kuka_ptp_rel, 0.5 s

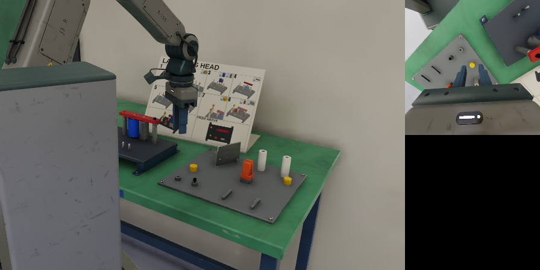R joints 54 26 -19 104 10 52 23, 230 -458 141, 0 0 -100, 98 -19 0, 28. Torso joints 532. Base. Camera -563 118 497, 72 -60 -36, -62 -78 5

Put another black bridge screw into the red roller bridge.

PTP_REL {A1 14.42, A2 -0.78, A3 7.84, A4 7.77, A5 -3.81, A6 -8.29, A7 -47.47}
